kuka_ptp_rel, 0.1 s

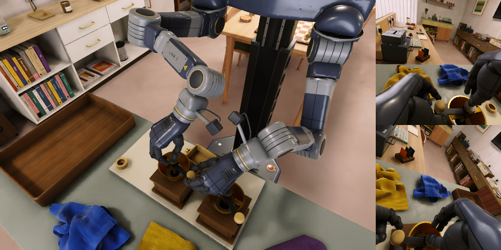R joints 8 104 -98 73 69 -92 98, 585 -42 995, 0 0 -100, 83 -56 0, 11, tips 14 33 125, 23 59 126, 6 59 126, -10 41 63, -22 40 57. L joints 17 40 -27 92 44 -73 40, 586 31 972, 1 -74 -67, -100 -2 0, 14, tips 15 -26 125, 15 -67 125, 6 -43 74, -10 -40 66, -21 -39 59. Torso joints 528. Base. Camera 855 218 1515, -56 -40 -73, -55 84 -4

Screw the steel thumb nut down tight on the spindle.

R: PTP_REL {A1 -0.07, A2 0.05, A3 0.07, A4 -0.13, A5 0.03, A6 -0.07, A7 -0.11}
R: GRIP(11.5)
R: SET_thumb({thumb_x 1.3, thumb_y 3.0, thumb_z -0.6})
L: GRIP(14.6)
